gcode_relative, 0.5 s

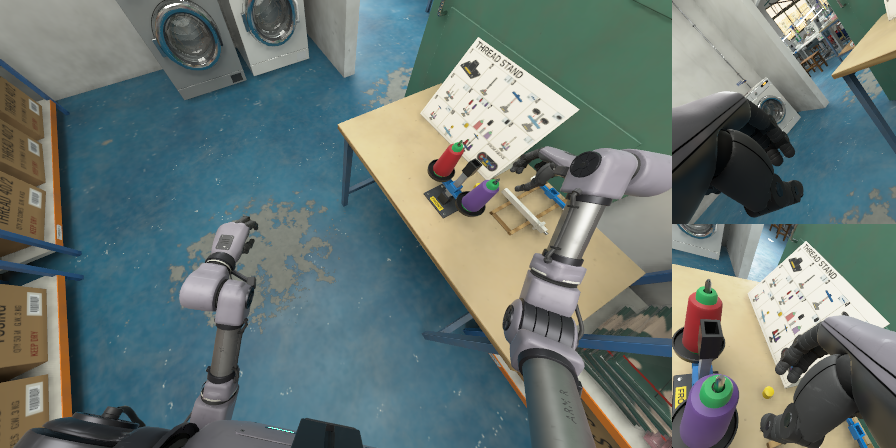R 645 -422 233, 5 16 -99, 100 -4 4, 43, tips 15 18 124, 23 76 125, 5 76 125, -11 40 66, -27 38 59. L 409 291 120, 43 6 -90, -90 -4 -43, 25, tips 15 -27 124, 22 -67 125, 5 -67 125, -11 -40 66, -27 -38 59. Base. Head 9 67. Camera 218 9 739, 39 6 -92, 16 -99 0

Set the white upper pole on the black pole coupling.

T1 G91 G1 X-30.4 Y-14.5 Z-43.6 A4.3 B0.0 C-16.1 S42.9
T2 G91 G1 X0.0 Y0.0 Z0.0 A0.0 B0.0 C0.0 S24.5
